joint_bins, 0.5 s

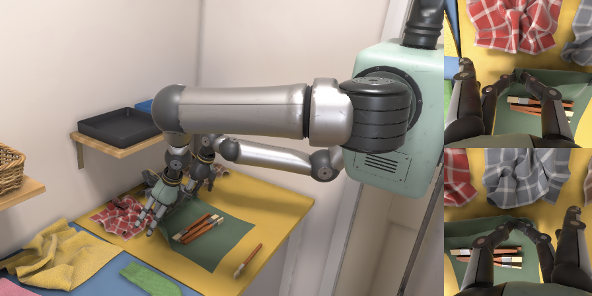R joints 23 -7 -22 75 26 -83 87, 633 -76 863, 27 1 -96, 0 -100 -1, 0, tips 0 -16 146, 23 87 142, 0 0 147, -23 77 145. L joints 83 16 -119 75 -49 -13 -117, 629 97 864, 28 -2 -96, 5 -100 4, 0, tips 0 13 146, 23 -83 144, 0 -4 147, -23 -78 145. Torso joints 856. Base. Camera -24 854 1549, 47 -79 -41, -84 -54 8

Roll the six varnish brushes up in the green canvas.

132 123 136 111 123 141 127 0 128 128 128 128 128 128 128 128 128 128 128 128 121 122 126 111 134 133 121 0 128 128 128 128 128 128 128 128 128 128 128 128 128 128 128 128
